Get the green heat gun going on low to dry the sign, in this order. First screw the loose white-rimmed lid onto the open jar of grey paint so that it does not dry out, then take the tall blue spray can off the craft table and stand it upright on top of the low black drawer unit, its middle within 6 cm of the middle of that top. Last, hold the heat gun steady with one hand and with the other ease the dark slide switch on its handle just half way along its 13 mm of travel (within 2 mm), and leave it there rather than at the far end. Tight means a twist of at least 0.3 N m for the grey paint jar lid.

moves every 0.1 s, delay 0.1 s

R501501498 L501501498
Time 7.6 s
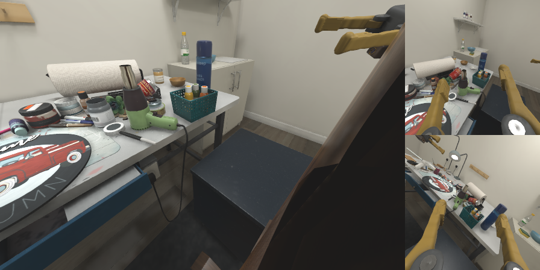C536 R560496333403507522520472594100e582427323 L444482288522508597591462483100e395451174

R502501499 L502500499
hold
hold
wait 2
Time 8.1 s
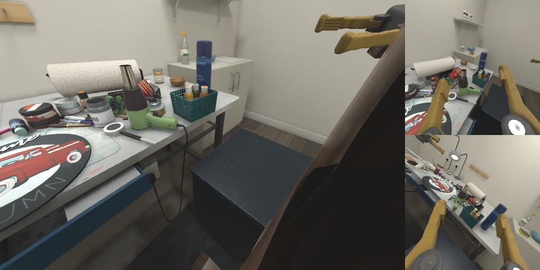C536 R560496333403507522520472594100e582427323 L444482288522508597591462483100e395452174

hold
hold
hold
hold
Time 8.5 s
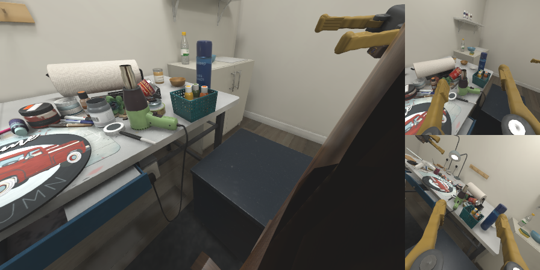C536 R560496333403507522520472594100e582427323 L444482288522508597591462483100e395452174

hold
hold
hold
hold
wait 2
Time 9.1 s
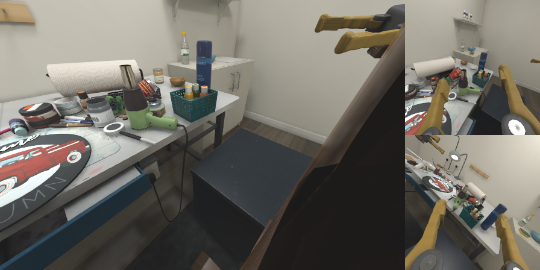C536 R560496333403507522520472594100e582427323 L444482288522508597591462483100e395452174

hold
hold
hold
hold
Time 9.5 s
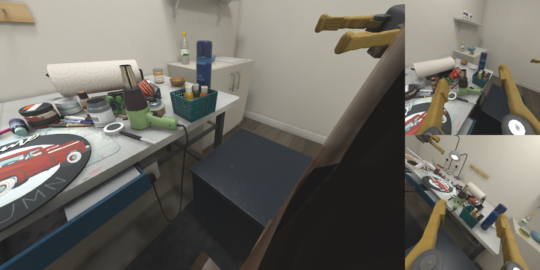C536 R560496333403507522520472594100e582427323 L444482288522508597591462483100e395452174

hold
hold
hold
hold
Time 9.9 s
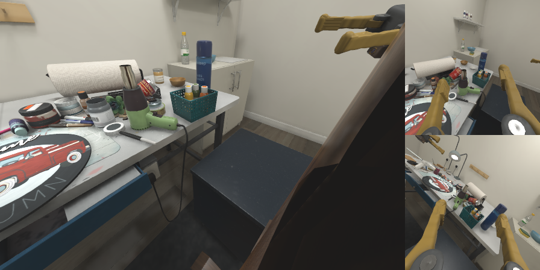C536 R560496333403507522520472594100e582427323 L444482288522508597591462483100e395452174

hold
hold
hold
hold
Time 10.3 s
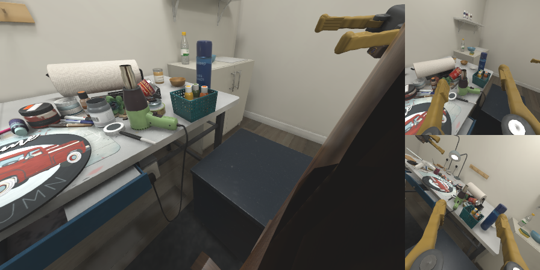C536 R560496333403507522520472594100e582427323 L444482288522508597591462483100e395452174

hold
hold
hold
hold
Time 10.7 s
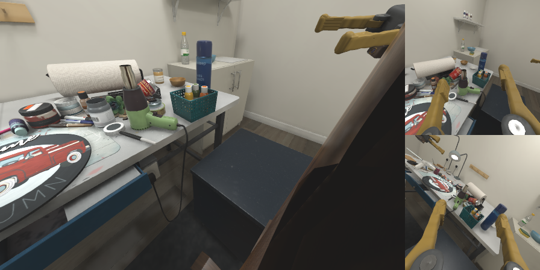C536 R560496333403507522520472594100e582427323 L444482288522508597591462483100e395452174

hold
hold
hold
hold
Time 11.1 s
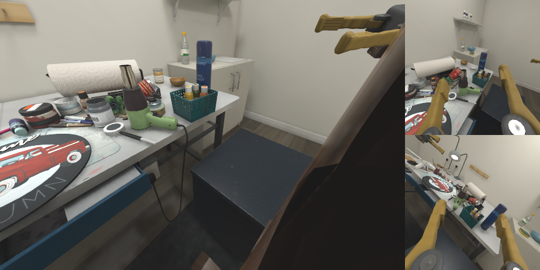C536 R560496333403507522520472594100e582427323 L444482288522508597591462483100e395452174

hold
R500502499
R497504501500499499500
R492508504500498497500
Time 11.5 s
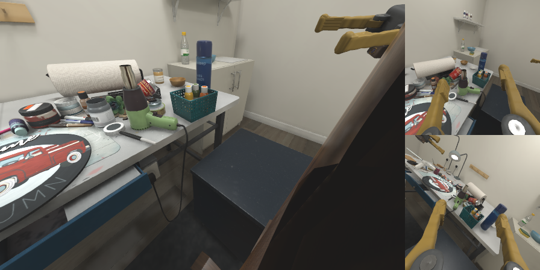C536 R560496333403507522520472594100e582427323 L444482288522508597591462483100e395452174

R486513509500497494500e487493500
R480517513500496492500e485491500
R473521518500496489500e483490500
R467524522500496487500e479489500
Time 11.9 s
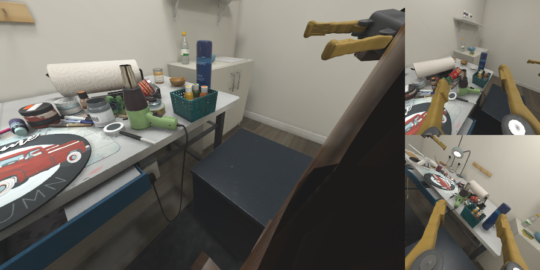C536 R555500335403512519515471595100e580426323 L444482288522508597591462483100e395451174

R460526525500496485500e476488500
R454527528500496483500e474488499
R448526530500497481500e472487499
R443524531500498480500e470486498
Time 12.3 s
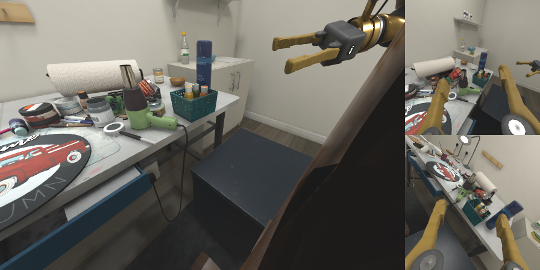C536 R542508344405527514506470595100e575423323 L444482288522508597591462483100e395451174

R438521530500500479500e468487498
R434517527500502479500e466487497
R430513523500503479500e464488496
R428508516500504479500e462489495
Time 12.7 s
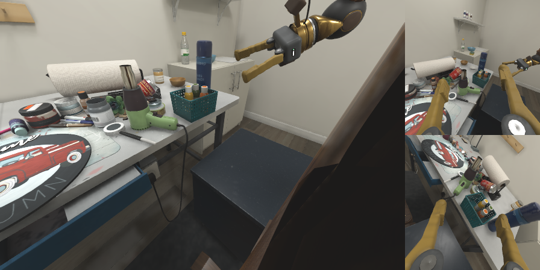C536 R522516354413547512497470595100e567418321 L444482288522508597591462483100e395451174

R428504509500505479500e461490495
R430500499500506479500e460490494
R434497489500507480500e459491494
R439496479500507481500e457493492
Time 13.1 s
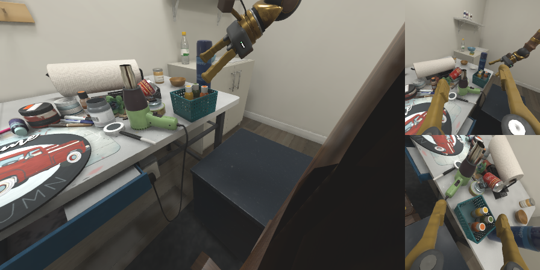C536 R497518359427567516494471596100e558413318 L444481288522508597591462483100e395451174

R444495469499506481500e458495493
R451494463499506482500e461498493
R458492461500506483500e465500495
R466492459502506485500e470502497
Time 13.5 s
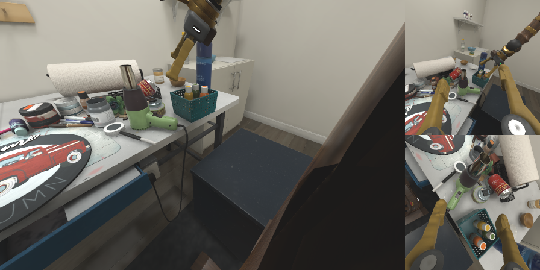C536 R478515351445581519495474596100e547409312 L444482288522508597591462483100e395451174

R473493456502504486500
R479492459501504488500e484509507
R485492464501503490500e486510509
R490494468501503492500e486510509
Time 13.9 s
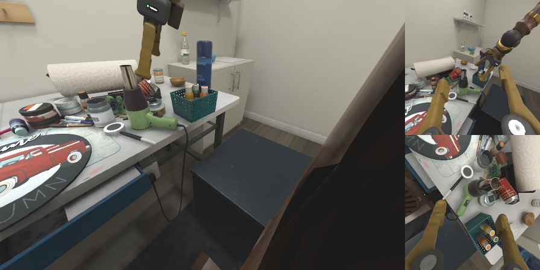C536 R464511338461589525498472596100e536405306 L441481288522508597591462482100e391451174

R493495474501502493500
R496497481
R498498488500500497500
hold
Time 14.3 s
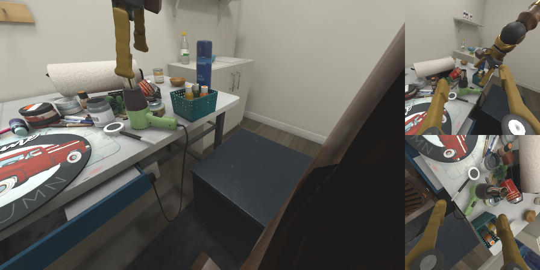C536 R464509330470592526498472596100e536405305 L444482288522508597591462483100e395451174

hold
hold
hold
hold
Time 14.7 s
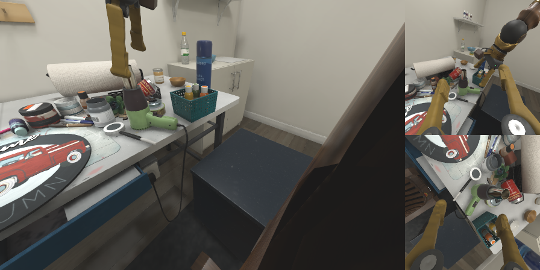C536 R463509329471592526497472596100e536405305 L444482288522508597591462483100e395451174

R502502498
R503502498
hold
R502501498
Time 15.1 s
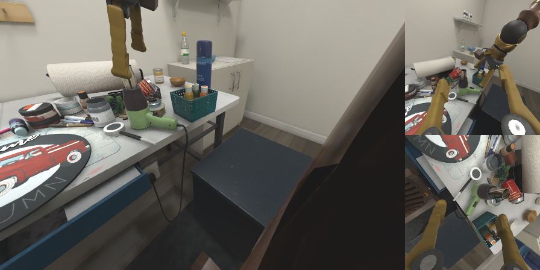C536 R464509329471592526497472596100e536405305 L444482288522508597591462483100e395451174

hold
hold
hold
R487503500499503502476 L502512506498498502460
R472505502497507504500 L503525514497496505460
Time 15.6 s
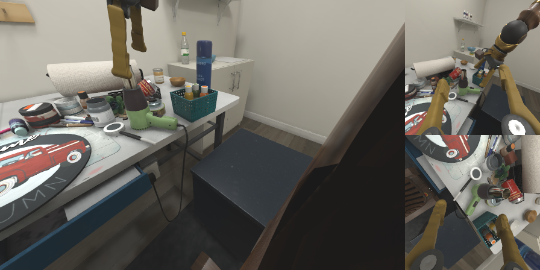C536 R464509328471592526497472596100e536405305 L444482288522508597591462483100e395451174

R453508504494511506500 L503542523494494507460
R442512506493514507500 L504553529493492509460
R439519508491515505500 L504559532492491510460
R442529510491513502500 L505562533492490511460e515515567
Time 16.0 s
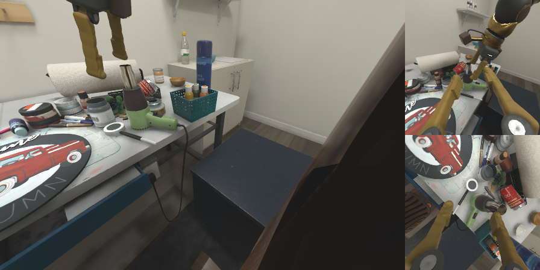C536 R448512330469592524511479597076e527410308 L445495296514516598595469491038e396452186

R454543512490510496500 L504562534491490511470
R466555514489506491500 L505562534491490511500
R478563514489504487500 L504561533491490511500
R486566514489502486500 L504562533491490511500
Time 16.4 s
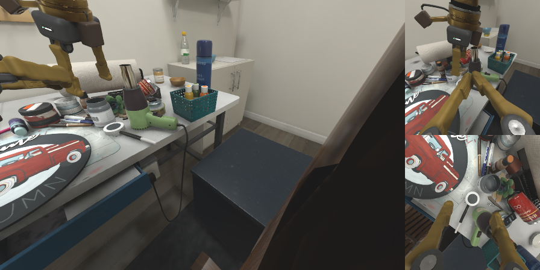C536 R432525335476596516521489597076e512426315 L446515308501526597598481504000e401457208

R492558512491500487500 L504562533491490512500
R496546509493500489500 L504560532491491511500e536533549
R499528504 L504551527493492509500e533529540
R501514500498500497500 L503539520495494507500
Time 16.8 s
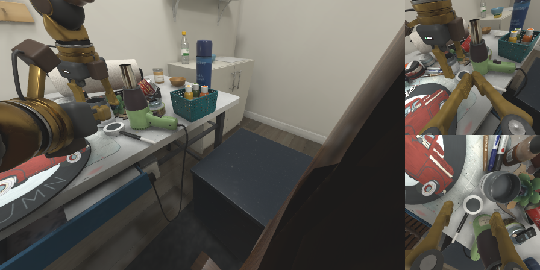C536 R429544339492599506521496598076e502449321 L446536319487535593599494516000e412467225

R502504499 L502524511496496505500
L501512505
L501504501499499501500
hold
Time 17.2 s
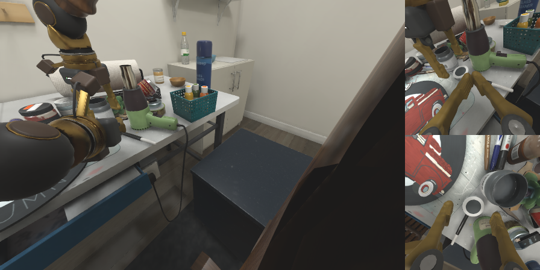C536 R429546340493600504521497598076e500453321 L447544324481537591598500521000e419472233

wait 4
R502499499 L501501498
hold
hold
R503507499499500499500 L500504504
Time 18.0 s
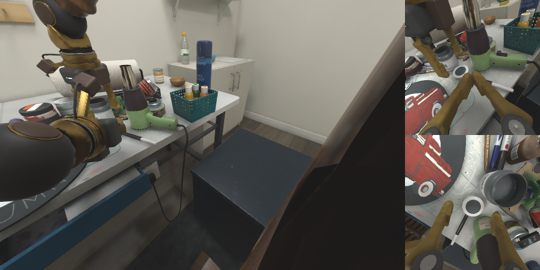C536 R429546340493600504521497598076e500453321 L447544323481537591598500521000e419473233

R505515500498501497500 L499508509
R507525500497501495500 L497514516
R508529501497501494500 L495517520
R507528500498501495500 L495519522
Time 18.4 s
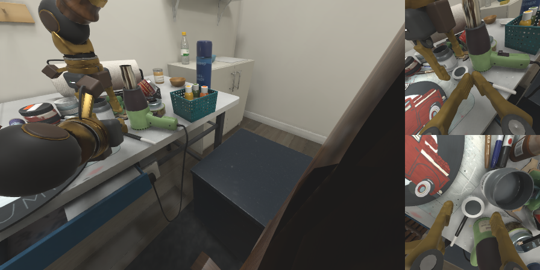C536 R429549340495600503521498598076e499457321 L446545325480537591598500521000e420475234

R505524499 L495518521
R504518498 L496517517
R504512498 L498515513
R503506498 L499512508
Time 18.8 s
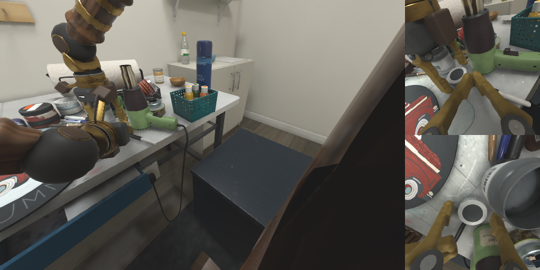C536 R430559341500600500523500597076e496466320 L444552334481537591598500521000e424481236

L500509505
L500505502
L501503500
L501501499
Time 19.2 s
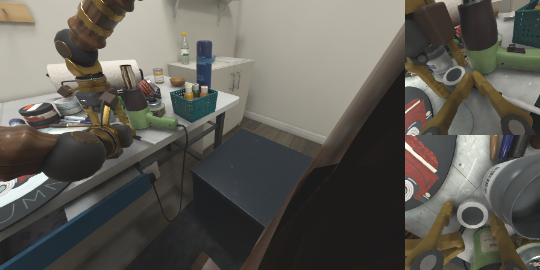C536 R430560341500600500523500597076e496467320 L443556336480537591598500521000e426484237

hold
hold
R503500498500500500460
R503500498500500500460
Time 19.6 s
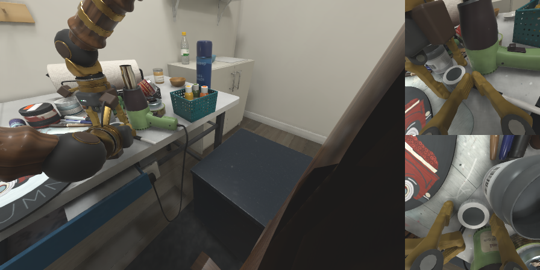C536 R430560341500600500523500597076e496467320 L443556336480537591598500521000e426484237

R503500498500500500460
R503499498500500500460
R503499497500500500490
R503499498501500500490
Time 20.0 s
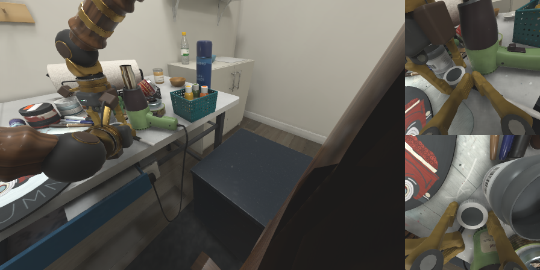C536 R430560341500600499522500597058e496467320 L443556336480537591598500521000e426484237

R503499498501500500490
hold
hold
hold
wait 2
